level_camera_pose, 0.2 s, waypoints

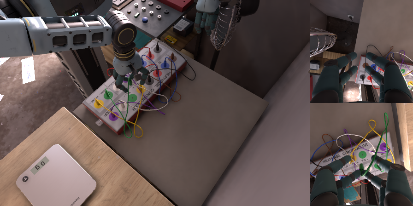R -103 581 412, 0 100 -3, -88 -1 -48, 44, tips 19 -30 131, 19 30 131, -19 8 126, -19 -8 126. L 164 532 606, 6 99 -11, -47 -7 -88, 19, tips 19 18 131, 19 -18 131, -19 -17 131, -19 17 131. Base. Camera 751, -3 87 49, 100 4 0
R474645353500600497412499452044t500500500i500500500m500500500r500500500 L541633402506599489453493412019t500500500i500500500m500500500r500500500 B500500500

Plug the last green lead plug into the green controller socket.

R473658352500600494413496450044m500483490r500517490 L543632405501600500473500404018
